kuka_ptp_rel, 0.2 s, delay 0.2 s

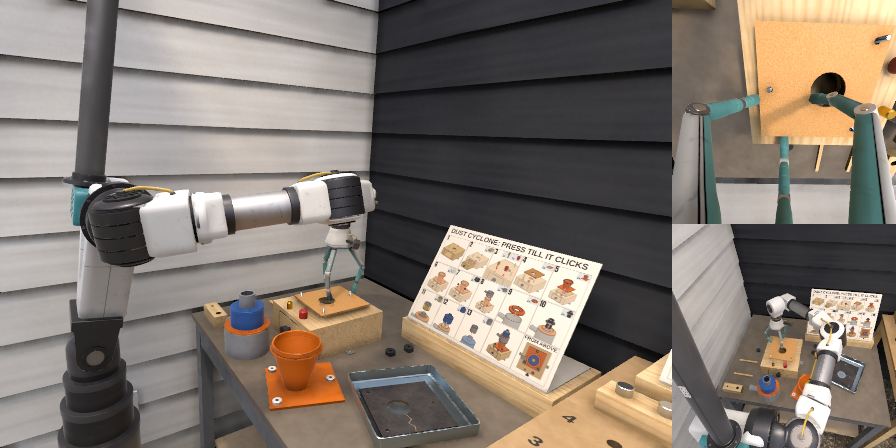R joints 106 17 -106 67 -77 81 77, 649 1 108, -1 0 -100, -88 48 1, 79, tips 0 -46 199, 41 24 199, -38 22 199. Torso joints 242. Base. Camera -25 -962 579, 55 81 -22, 83 -56 4

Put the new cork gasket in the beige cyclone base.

GRIP(63.9)
SET_thumb({thumb_x 0.0, thumb_y -1.1, thumb_z -0.1})
SET_index({index_x 1.2, index_y 0.8, index_z 0.1})
